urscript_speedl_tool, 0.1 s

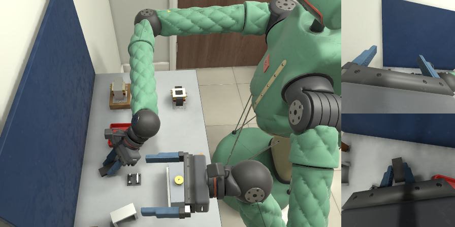R -202 835 403, -61 71 -35, -49 0 87, 27. L -43 551 228, -100 7 1, 1 9 100, 110. Camera 852, 0 80 60, 100 0 0

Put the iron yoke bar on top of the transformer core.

speedl(in_tool([0.029, 0.004, -0.039, 0.00, 0.00, 0.00]), a=5) # right
rq_move(219) # right
speedl(in_tool([0.000, 0.000, 0.000, 0.00, 0.00, 0.00]), a=5) # left
rq_move(0) # left
